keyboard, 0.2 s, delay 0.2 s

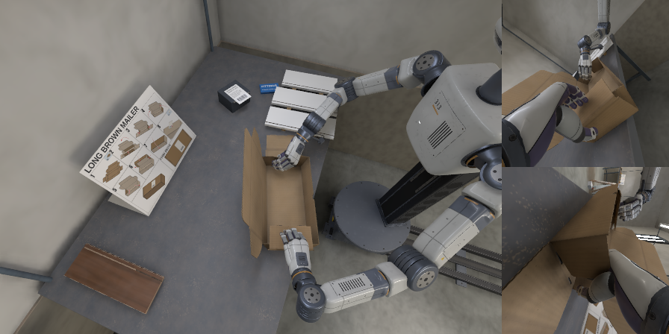R 108 944 571, -75 66 2, -2 0 -100, 18, tips 15 30 125, 21 64 126, 3 64 125, -12 64 121, -28 66 109. L 133 892 213, -20 88 42, -8 41 -91, 56, tips 15 -12 125, 21 -82 125, 4 -83 125, -13 -83 121, -28 -85 109. Base. Camera 982, 0 86 50, 100 0 0

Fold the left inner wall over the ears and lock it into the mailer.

R> a4 f2 x1 L> x1
